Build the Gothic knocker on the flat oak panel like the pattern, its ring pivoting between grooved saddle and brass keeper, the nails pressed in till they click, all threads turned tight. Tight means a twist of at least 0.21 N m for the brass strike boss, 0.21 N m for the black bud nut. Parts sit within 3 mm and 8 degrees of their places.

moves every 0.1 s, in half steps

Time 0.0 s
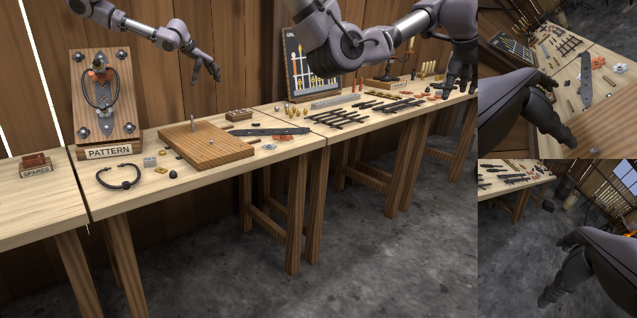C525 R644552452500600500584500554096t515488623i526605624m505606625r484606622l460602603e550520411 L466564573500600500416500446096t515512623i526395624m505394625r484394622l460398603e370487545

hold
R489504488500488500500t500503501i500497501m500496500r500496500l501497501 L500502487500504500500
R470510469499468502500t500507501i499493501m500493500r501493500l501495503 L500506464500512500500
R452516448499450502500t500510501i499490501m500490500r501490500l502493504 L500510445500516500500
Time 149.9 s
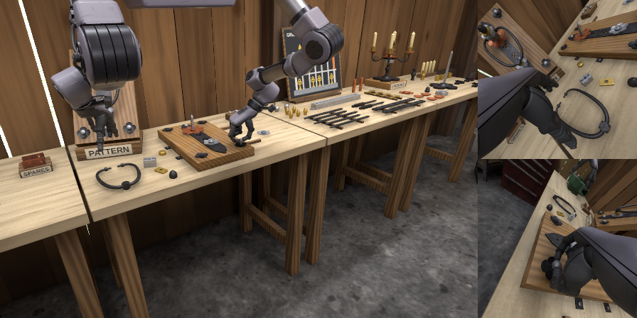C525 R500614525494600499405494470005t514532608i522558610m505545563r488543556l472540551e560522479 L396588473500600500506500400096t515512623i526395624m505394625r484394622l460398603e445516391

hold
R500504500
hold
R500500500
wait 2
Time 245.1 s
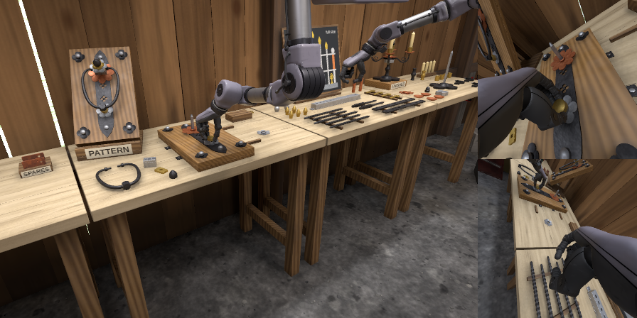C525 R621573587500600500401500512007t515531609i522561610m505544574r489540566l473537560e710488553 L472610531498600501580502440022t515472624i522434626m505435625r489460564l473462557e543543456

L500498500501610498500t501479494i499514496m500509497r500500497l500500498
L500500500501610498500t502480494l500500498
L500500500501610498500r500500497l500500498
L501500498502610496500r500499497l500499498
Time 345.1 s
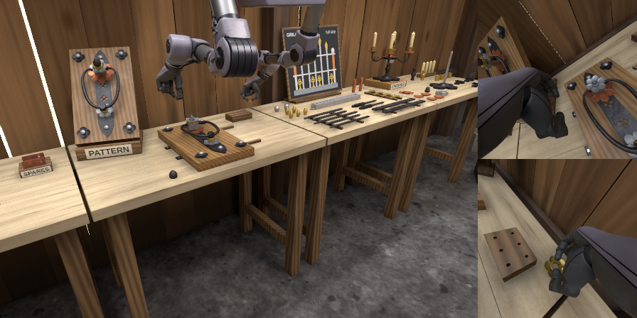C525 R514609661492597477410503544008t515529609i522560610m505544567r489540559l473538554e569541591 L439573538500600500561500421018t516477609i523431610m505457574r489460566l473462559e500527452

R500422500
R497420501m500500497r500501498l500501498
R500430500
R500444500
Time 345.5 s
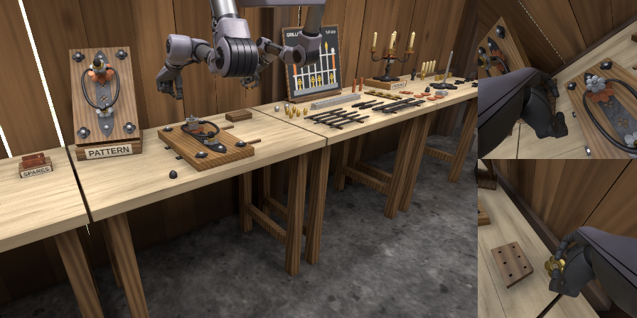C525 R513590661492597477410503544008t515529609i522560610m505544564r488541557l473539552e571542590 L439573538500600500561500421018t516477609i523431610m505457574r489460566l473462559e500527452

R500468500i499488494m500501499r500502499l500501499
hold
hold
hold
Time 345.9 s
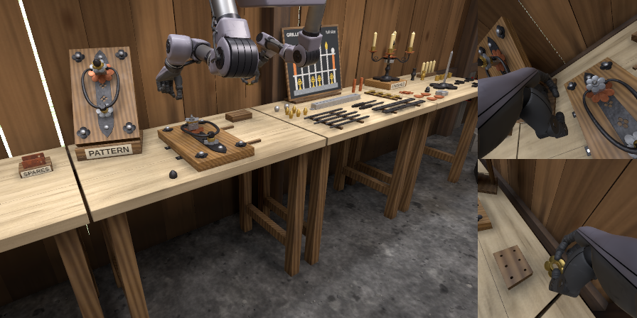C525 R513586661492597477410503544009t515529609i522560611m505545563r488543556l472540551e572542590 L439573538500600500561500421018t516477609i523431610m505457574r489460566l473462559e500527452

B499502500
B497508500
B493517500
B489526500
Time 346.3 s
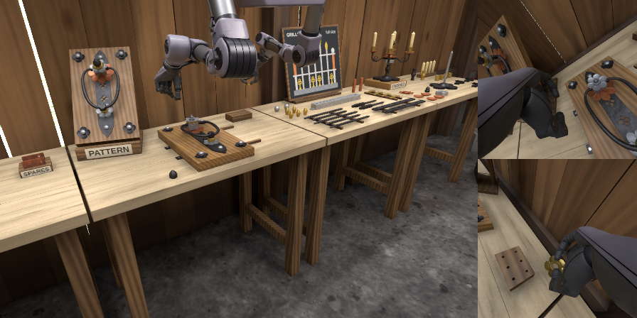C525 R512586659492597477410503544009t515529609i522560611m505545563r488543556l472540551e569542587 L437573536500600500561500421018t516477609i523431610m505457574r489460566l473462559e498527449

B486534500
B483541500
B480548500
B478554500
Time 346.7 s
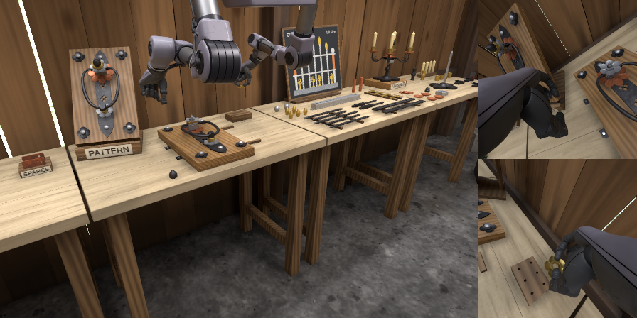C525 R501586644492597477410503543009t515529609i522560611m505545563r488543556l472540551e559542572 L426573521500600500561500421018t516477609i523431610m505457574r489460566l473462559e487527435

B476558499
B475562499
B474564500
B473565500
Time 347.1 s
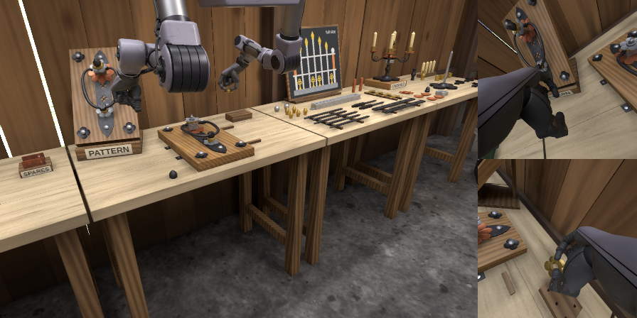C525 R487586624492597477410503544009t515529609i522560611m505545563r488543556l472540551e542542549 L412573501500600500561500421018t516477609i523431610m505457574r489460566l473462559e471527412

B473564500
B474562500
Rt503513494i499487492 B475560500
B477556499
